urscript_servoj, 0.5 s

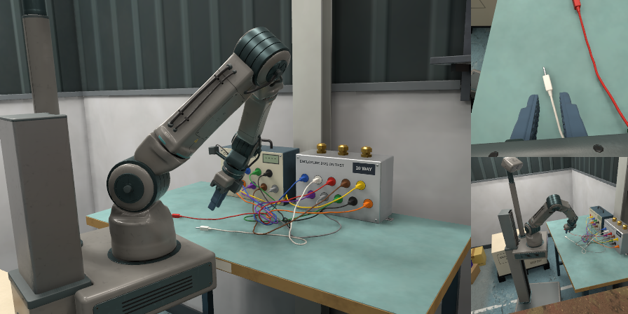R joints 49 45 68 133 -19 34 -83, 375 148 88, -20 47 -86, 92 39 0, 24. Torso joints 572. Base. Camera -335 -818 450, 63 76 -18, 77 -64 -4
servoj([0.8480, 0.7786, 1.1891, 2.3141, -0.3261, 0.5985, -1.4409])
rq_move(200)
set_torso([0.572])
set_base([0.000, 0.000, 0.0000])

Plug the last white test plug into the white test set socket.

servoj([0.8019, 0.8020, 1.1468, 2.3170, -0.3576, 0.5704, -1.4444])
set_base([0.000, 0.000, 0.0001])
